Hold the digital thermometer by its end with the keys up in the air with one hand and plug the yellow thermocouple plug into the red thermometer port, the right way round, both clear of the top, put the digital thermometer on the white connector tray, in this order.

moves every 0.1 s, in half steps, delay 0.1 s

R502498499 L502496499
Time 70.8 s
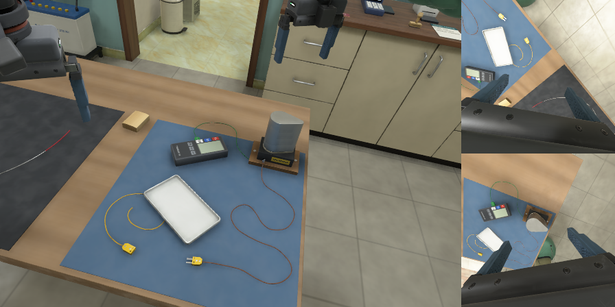C544 R545576403500600500593500537110e664541364 L436576330500600500407500463110e400542210

R500500492500498500500 L506498501500502500500
R496506483502494500500 L511502507502506500500
R486514466503488503500 L516510518502512500500
R475524449503482503500 L522518528504520501500
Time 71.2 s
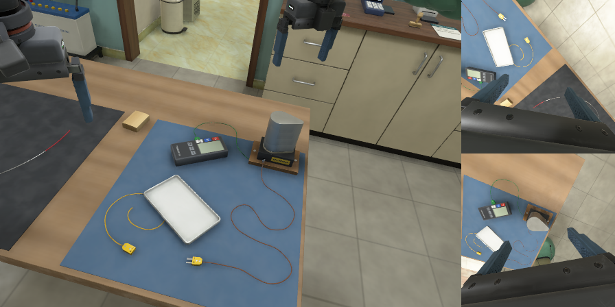C544 R542579398499600501591500542110e664542365 L438578333500600501405500469110e400542212

R467536434503476503500 L530526538504528501500
R460546420505472503500e477516511 L536532546506532501500
R456552411505468503500e472516512 L539536553506536501500
R456552411505468503500e468520513 L539538551506536501500
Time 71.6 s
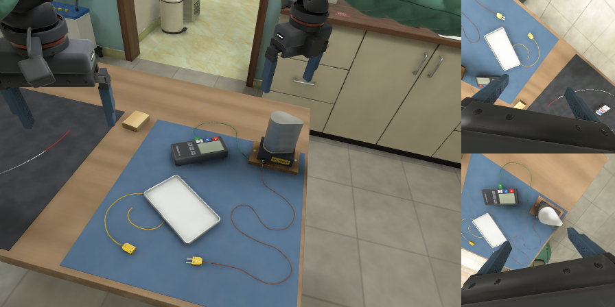C544 R534587384497600505582500558110e661544366 L444584341500600504401500489110e401543221

R454554411505468505500e463526516 L539538551508536502500e510508560
R455554415504468507460e463528516 L537540550508536500497e511510558
R455556413504468507460 L539540551506538499500
R457558413503468505460 L539542551506538499480
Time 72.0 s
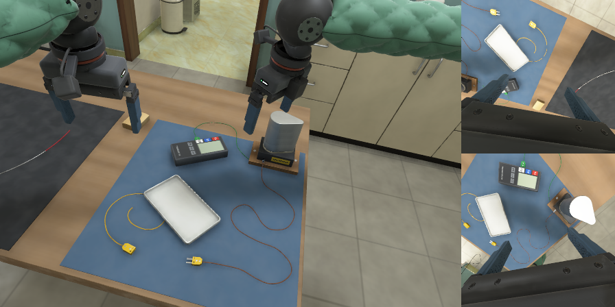C544 R523601364491599507564500577078e655548369 L452595354502600509402500519097e403545231

R457558415503468505460 L540542549507536498500
R457562415502468507462e447536516 L538544548507536498500
R457562415502468509500e447536514 L538542548507536498500
R457562415502468509500e445536513 L538542546507536498500
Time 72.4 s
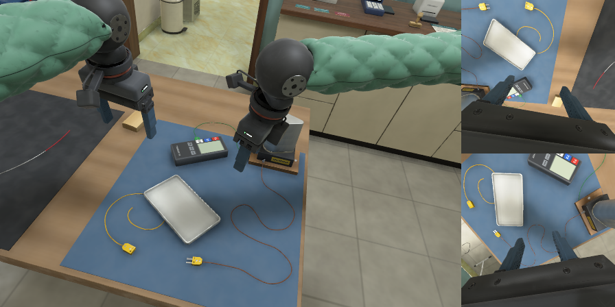C544 R514613349486599507547500588034e645553371 L459603363506599511409500541090e404549241

R457562415502468507500 L540544547507536498500
R457564413502466507500 L538546548507538498500e516528561
R458564418502468509500 L536546546505538497500
R459566416502468509500 L538546546505536495500
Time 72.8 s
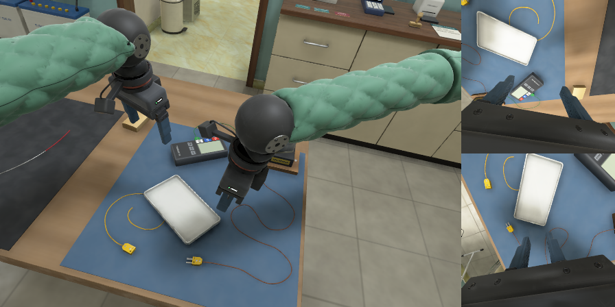C544 R504628330479598505522500598032e633560373 L467614374512598513426500567090e407554251

R463560423500470508500 L538546546505536495500
R467554432501474506500e444542503 L537546544505536495500
R475540451501480504500 L537546542505536495500e521536557
R484526463501486504500 L537546542505536495500
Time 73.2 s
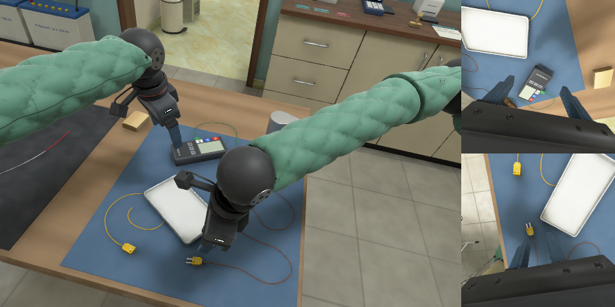C544 R497639317475597501505500600032e621567374 L474625384519597512446500584090e410561262

R495512480499492504500 L532542537503532497500
L529538532503528497500
L523528524503522497500
L515516516502514499500
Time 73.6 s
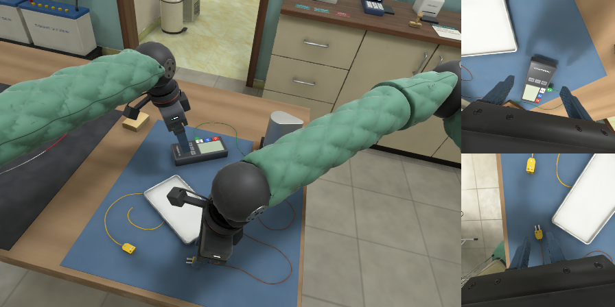C544 R496641316474597500502500600032e620569374 L479633390524597509463500593090e413567270

L509506506502508499500
L506500501
L502498499500500500500
hold
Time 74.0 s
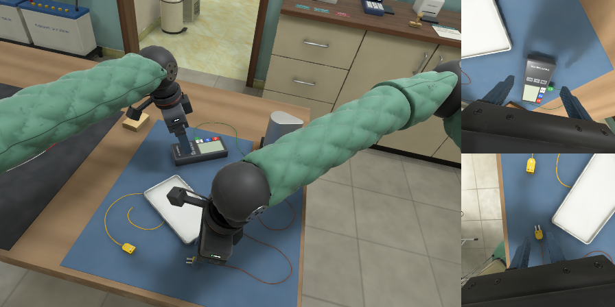C544 R496641315474597500502500600032e620569374 L480634391524597509465500594090e414569271

hold
hold
L502496499
R503494497 L505494497
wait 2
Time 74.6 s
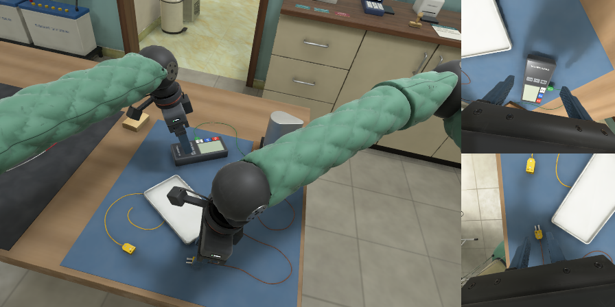C544 R496640315474597500502500600032e620569374 L480633391524597509465500594090e414569271

hold
R502508499 L502504499
R502518500500502500494 L504512499
R502530500 L504524499
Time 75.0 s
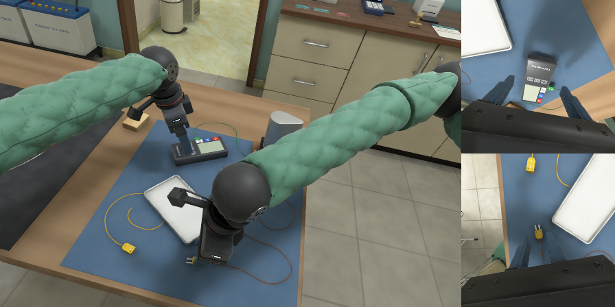C544 R496642315474597500503500600032e620570374 L480635391524597509465500594090e414569271

R502536500500502500500 L506534499500500500490e508520518
R502530499 L508542500e508524518
R502520499 L508542500500500500488e509526521
L506536499
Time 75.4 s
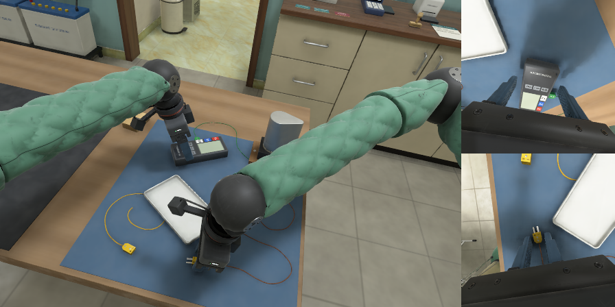C544 R496649316474597501504500600026e619574375 L481644391524597509465500594078e414572272

L506526499
R502496499 L504516499
L502508499
hold
